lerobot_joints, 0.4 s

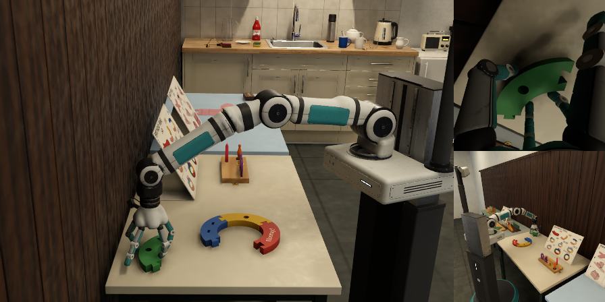R joints 7 73 46 0 60 -154, 778 -82 822, 0 0 -100, -84 54 0, 72, tips 0 -43 146, 113 -37 129, 26 36 146, -26 36 146, -112 -36 129. Torso joints 711. Base. Camera 1153 1320 1661, -38 -86 -34, -92 40 2
{"j1.pos": 6.6, "j2.pos": 73.3, "j3.pos": 46.4, "j4.pos": 0.0, "j5.pos": 60.0, "j6.pos": -154.1, "grip.pos": 46, "thumb_x.pos": 0.0, "thumb_y.pos": -43.4, "thumb_z.pos": 145.9, "index_x.pos": 112.6, "index_y.pos": -36.6, "index_z.pos": 129.3, "middle_x.pos": 26.1, "middle_y.pos": 35.8, "middle_z.pos": 145.9, "ring_x.pos": -26.0, "ring_y.pos": 36.1, "ring_z.pos": 145.9, "little_x.pos": -112.3, "little_y.pos": -36.5, "little_z.pos": 129.4, "t1.pos": 711.0, "forward.pos": 0.0, "left.pos": 0.0, "turn_left.pos": 0.0}

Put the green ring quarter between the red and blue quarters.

{"j1.pos": 6.6, "j2.pos": 73.5, "j3.pos": 46.4, "j4.pos": 0.0, "j5.pos": 59.7, "j6.pos": -154.1, "grip.pos": 43, "thumb_x.pos": 0.0, "thumb_y.pos": -40.4, "thumb_z.pos": 146.9, "index_x.pos": 113.3, "index_y.pos": -36.4, "index_z.pos": 129.4, "middle_x.pos": 24.1, "middle_y.pos": 33.0, "middle_z.pos": 147.0, "ring_x.pos": -24.6, "ring_y.pos": 33.6, "ring_z.pos": 146.7, "little_x.pos": -112.6, "little_y.pos": -37.2, "little_z.pos": 129.0, "t1.pos": 711.0, "forward.pos": 0.0, "left.pos": 0.0, "turn_left.pos": 0.0}
